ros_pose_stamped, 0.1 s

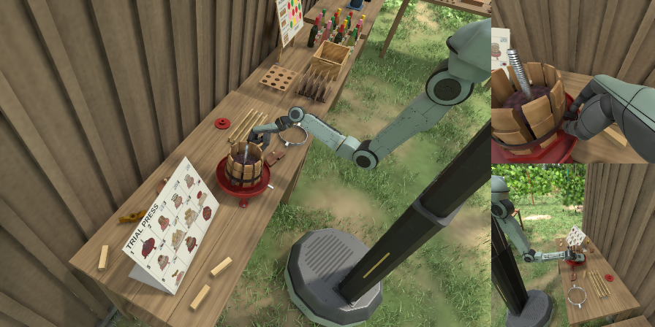R 586 247 130, -17 49 -86, 94 33 0, 12, tips 20 34 149, 21 78 151, 9 53 81, -13 49 73. Base. Camera -54 993 1158, 44 -48 -75, -67 -74 8
pose: {position: {x: 0.5860, y: 0.2468, z: 0.1300}, orientation: {x: -0.557, y: -0.787, z: -0.156, w: 0.217}}
gripper: {position: 0.0123}
thumb: {thumb_x: 0.0196, thumb_y: 0.0337, thumb_z: 0.1485}
index: {index_x: 0.0205, index_y: 0.0776, index_z: 0.1506}
middle: {middle_x: 0.0085, middle_y: 0.0527, middle_z: 0.0808}
ring: {ring_x: -0.0135, ring_y: 0.0490, ring_z: 0.0733}
base: {forward: 0.0000, left: 0.0000, turn_left: 0.000}

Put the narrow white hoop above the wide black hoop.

pose: {position: {x: 0.5860, y: 0.2467, z: 0.1300}, orientation: {x: -0.557, y: -0.787, z: -0.156, w: 0.217}}
gripper: {position: 0.0117}
thumb: {thumb_x: 0.0197, thumb_y: 0.0341, thumb_z: 0.1486}
index: {index_x: 0.0204, index_y: 0.0777, index_z: 0.1506}
middle: {middle_x: 0.0075, middle_y: 0.0527, middle_z: 0.0848}
ring: {ring_x: -0.0135, ring_y: 0.0490, ring_z: 0.0793}
